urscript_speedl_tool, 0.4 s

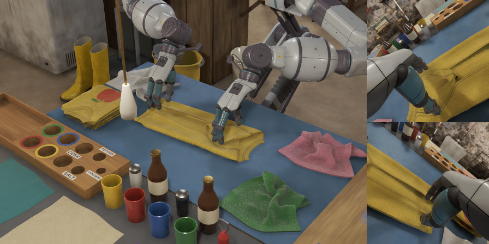R -102 964 1607, -4 100 -5, -56 -6 -82, 44, tips 22 26 153, 30 91 155, 6 91 154. L 121 965 1420, -2 100 -4, 60 5 80, 109, tips 22 5 154, 30 -124 155, 6 -125 154. Base. Camera 1805, -2 55 84, 100 3 0

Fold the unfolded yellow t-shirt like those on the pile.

speedl(in_tool([0.050, -0.001, -0.050, 0.03, 0.01, -0.44]), a=5) # right
rq_move(160) # right
set_thumb([0.000, 0.000, 0.000]) # right
set_index([0.000, -0.003, 0.000]) # right
set_middle([0.000, 0.000, 0.000]) # right
speedl(in_tool([-0.014, -0.019, -0.045, -0.03, 0.01, 0.47]), a=5) # left
rq_move(51) # left
set_thumb([0.001, -0.015, 0.002]) # left
set_index([0.000, 0.014, 0.003]) # left
set_middle([0.000, 0.010, 0.001]) # left
set_base([0.000, 0.000, 0.000])
